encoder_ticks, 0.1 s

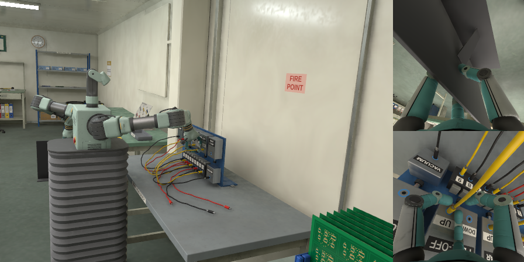R joints 102 27 -101 94 101 -88 8, 619 -112 180, 45 -1 -90, 2 100 0, 27, tips 0 -21 132, 18 11 133, -20 12 132. L joints 79 147 -107 112 -123 67 -136, -65 677 51, -2 25 -97, 3 -97 -25, 0, tips 0 7 147, 5 -6 146, -4 -6 145. Torso joints 376. Base. Camera -199 -1840 650, 41 89 -18, 91 -41 6
3212,2350,897,3120,3201,1043,2138,27,0,-21,132,18,11,133,-20,12,132,2941,3720,831,3321,652,2816,502,0,0,7,147,5,-6,146,-4,-6,145,376,0,0,2048

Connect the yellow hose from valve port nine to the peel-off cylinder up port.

3214,2350,898,3115,3207,1041,2134,28,0,-21,132,17,10,133,-23,12,133,2937,3722,836,3326,652,2818,504,58,0,-31,114,-35,20,97,34,20,99,376,0,0,2048
